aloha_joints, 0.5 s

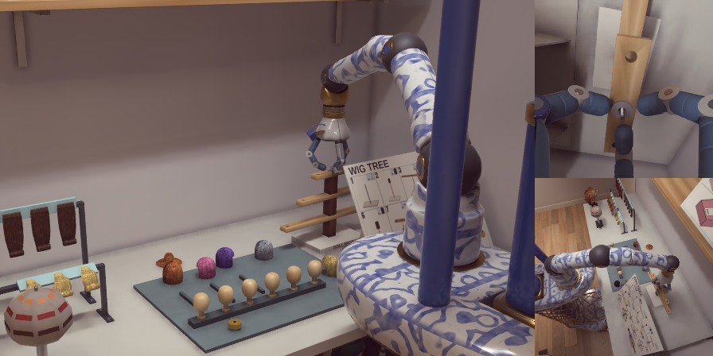R joints 31 56 21 60 -19 66 6, 627 -213 200, 0 0 -100, 95 -30 0, 28, tips 0 -22 132, 19 11 132, -19 11 132. Torso joints 588. Base. Camera -736 963 747, 78 -55 -30, -58 -82 1
[0.540, 0.978, 0.372, 1.054, -0.336, 1.159, 0.113, 0.20, 0.000, -0.022, 0.132, 0.019, 0.011, 0.132, -0.019, 0.011, 0.132, 0.588, 0.000, 0.000, 0.000]

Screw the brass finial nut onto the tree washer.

[0.537, 0.932, 0.377, 1.008, -0.318, 1.247, 0.099, 0.20, 0.000, -0.022, 0.132, 0.019, 0.011, 0.132, -0.019, 0.011, 0.132, 0.588, 0.000, 0.000, 0.000]
